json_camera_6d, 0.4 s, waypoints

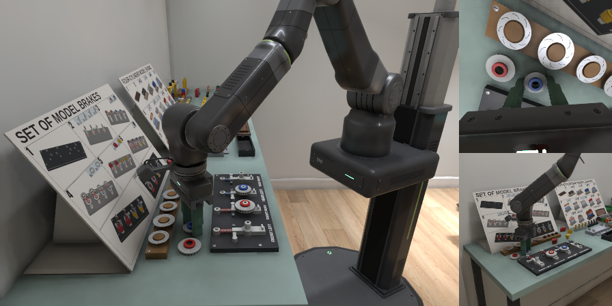R -80 154 650, 0 92 38, -52 -33 79, 39. Base. Camera 405, 0 -92 -38
{"arm": {"position": [-0.080, 0.154, 0.650], "rotation": [-0.856, 0.197, -0.478, -0.517, -0.329, 0.790], "gripper": 0.039}, "base": [0.000, 0.000, 0.000]}

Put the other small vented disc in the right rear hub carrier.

{"arm": {"position": [-0.078, 0.130, 0.644], "rotation": [-0.856, 0.197, -0.478, -0.517, -0.329, 0.790], "gripper": 0.000}, "base": [0.000, 0.000, 0.000]}
